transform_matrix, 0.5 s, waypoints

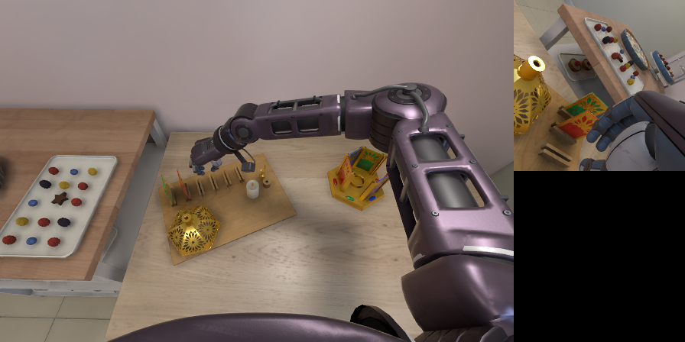R 452 129 150, 17 12 -98, -18 98 9, 15, tips 13 25 104, 20 53 105, 5 53 105, -8 34 55, -18 33 50. Base. Head 0 56. Camera 123 -1 630, 56 0 -83, 0 -100 0
matrix: -0.968 -0.178 0.175 0.452 -0.159 0.980 0.117 0.129 -0.192 0.085 -0.978 0.150; gripper: 0.015; thumb: 0.013 0.025 0.104; index: 0.020 0.053 0.105; middle: 0.005 0.053 0.105; ring: -0.008 0.034 0.055; little: -0.018 0.033 0.050
base: 0.000 0.000 0.000
head: 0.000 0.976

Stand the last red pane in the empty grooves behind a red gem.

matrix: -0.899 -0.397 0.187 0.454 -0.374 0.916 0.146 0.219 -0.229 0.061 -0.971 0.136; gripper: 0.016; index: 0.020 0.054 0.105; little: -0.018 0.033 0.049
